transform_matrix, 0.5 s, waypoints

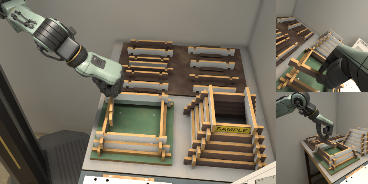R 282 -249 161, 5 -1 -100, 89 -46 5, 0, tips 19 44 148, 22 67 150, 8 54 76, -13 52 67. Base. Camera 160 -864 818, 22 65 -73, 94 -34 -2
matrix: 0.457 0.888 0.049 0.282 0.889 -0.457 -0.005 -0.249 0.018 0.046 -0.999 0.161; gripper: 0.000; thumb: 0.019 0.044 0.148; index: 0.022 0.067 0.150; middle: 0.008 0.054 0.076; ring: -0.013 0.052 0.067
base: 0.000 0.000 0.000

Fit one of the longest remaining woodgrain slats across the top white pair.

matrix: 0.531 0.846 0.038 0.263 0.847 -0.531 -0.021 -0.263 0.002 0.044 -0.999 0.139; gripper: 0.001; thumb: 0.020 0.052 0.146; index: 0.024 0.059 0.147; middle: 0.008 0.053 0.077
base: 0.000 0.000 0.001
